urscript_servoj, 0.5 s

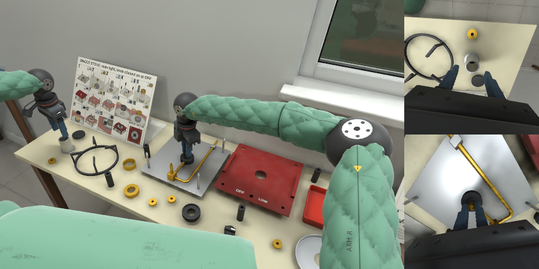R joints 108 -15 -104 81 -70 73 108, 588 432 64, 0 3 -100, -29 -96 -2, 16. L joints 49 127 -65 111 109 -73 -10, 321 851 105, 0 0 -100, -6 100 0, 58. Torso joints 458. Base. Camera 68 -67 731, 60 49 -63, 64 -76 2
servoj([1.8776, -0.2624, -1.8122, 1.4193, -1.2245, 1.2788, 1.8897]) # right
rq_move(218) # right
servoj([0.8567, 2.2147, -1.1392, 1.9335, 1.8960, -1.2677, -0.1728]) # left
rq_move(121) # left
set_torso([0.458])
set_base([0.000, 0.000, 0.0000])

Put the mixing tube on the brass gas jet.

servoj([1.8868, -0.2618, -1.8210, 1.4251, -1.2157, 1.2694, 1.9895]) # right
rq_move(225) # right
servoj([0.8570, 2.2156, -1.1387, 1.9345, 1.8962, -1.2679, -0.1725]) # left
set_base([0.000, 0.000, -0.0001])
